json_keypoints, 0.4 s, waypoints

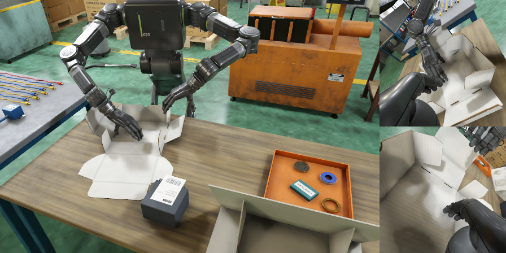R 520 -54 14, 3 4 -100, 13 99 5, 96, tips 15 -15 121, 21 106 124, 4 106 125, -12 106 122, -28 104 102. L 487 180 136, 1 -7 -100, -11 99 -7, 96, tips 15 12 123, 21 -106 124, 4 -106 125, -12 -107 122, -28 -104 103. Base. Camera 1490 363 778, -80 -11 -59, -11 99 -4
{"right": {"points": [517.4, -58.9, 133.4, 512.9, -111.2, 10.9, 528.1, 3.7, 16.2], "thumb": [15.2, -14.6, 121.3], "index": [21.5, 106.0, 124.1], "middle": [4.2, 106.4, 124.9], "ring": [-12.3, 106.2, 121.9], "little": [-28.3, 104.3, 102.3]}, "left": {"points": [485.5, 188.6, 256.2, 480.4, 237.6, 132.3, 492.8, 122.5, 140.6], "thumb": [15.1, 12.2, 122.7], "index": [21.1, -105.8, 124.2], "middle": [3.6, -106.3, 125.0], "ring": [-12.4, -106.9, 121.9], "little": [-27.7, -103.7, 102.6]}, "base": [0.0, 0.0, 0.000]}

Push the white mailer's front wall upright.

{"right": {"points": [514.9, -58.2, 113.7, 508.3, -112.7, -6.4, 522.1, -3.1, -6.1], "thumb": [12.6, -8.0, 122.8], "index": [21.5, 105.9, 124.5], "middle": [4.8, 88.5, 128.3], "ring": [-12.3, 106.4, 121.9], "little": [-27.9, 103.9, 102.6]}, "left": {"points": [467.6, 159.6, 263.7, 447.0, 207.8, 141.3, 488.1, 100.1, 146.4], "thumb": [15.1, 12.7, 123.5], "index": [21.2, -106.0, 124.1], "middle": [3.5, -106.5, 125.0], "ring": [-12.4, -107.1, 121.9], "little": [-27.7, -104.6, 102.4]}, "base": [0.0, -0.1, 0.000]}
